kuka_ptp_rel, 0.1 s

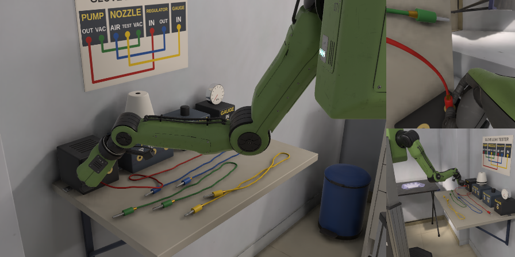R joints 21 12 73 -53 -82, 622 -341 46, 40 -75 -53, 54 66 -53, 2, tips 18 35 106, 18 60 109, 6 45 63, -10 43 56. Torso joints 861. Base. Camera 313 613 570, 3 -93 -37, -100 -3 -1

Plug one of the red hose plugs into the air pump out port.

PTP_REL {A1 0.05, A2 -0.01, A3 -0.09, A4 0.03, A5 -0.02}
GRIP(7.3)
SET_thumb({thumb_x 0.6, thumb_y -2.2, thumb_z 1.0})
SET_index({index_x 0.0, index_y 2.2, index_z -0.2})
